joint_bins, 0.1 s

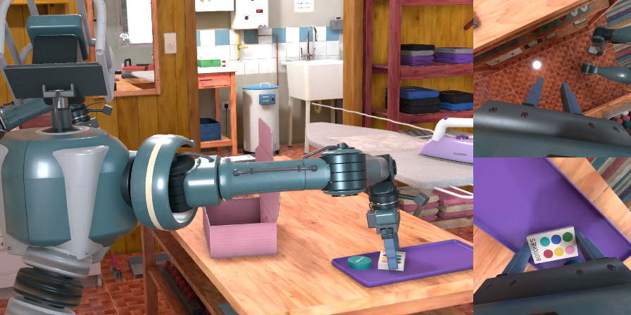R joints 107 76 -119 77 -93 78 -93, 434 -587 20, 0 -17 -99, -100 -7 1, 84. L joints 93 49 -73 89 103 -99 -45, 498 229 183, 1 -25 -97, -100 -4 0, 35. Torso joints 271. Base. Camera -1110 -771 577, 92 33 -20, 34 -94 -3

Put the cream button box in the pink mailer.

131 129 130 129 127 132 128 190 128 128 128 128 128 128 128 80 128 128 128 128
